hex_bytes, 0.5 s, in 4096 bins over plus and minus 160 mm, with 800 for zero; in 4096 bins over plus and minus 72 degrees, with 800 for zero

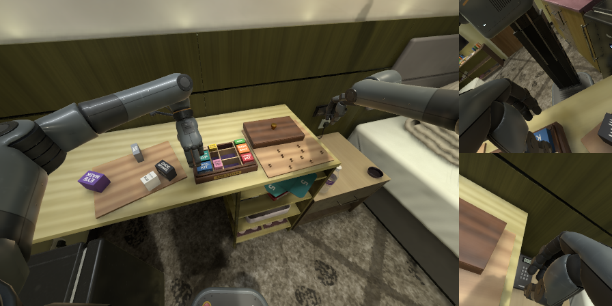R 430 421 592, -1 100 -1, 2 1 100, 13, tips 17 32 124, 25 62 125, 6 62 124, -13 40 66. L -134 445 396, 1 100 1, -44 -1 90, 43, tips 17 -17 124, 26 -76 125, 6 -77 125, -13 -40 66. Base. Camera 562, 0 73 69, 100 0 0

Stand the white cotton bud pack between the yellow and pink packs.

7F47FD803800800800DD4800800800800800800800800800800800800D4192680D80D80067B8C2800800800800800800800800800800800800800800800
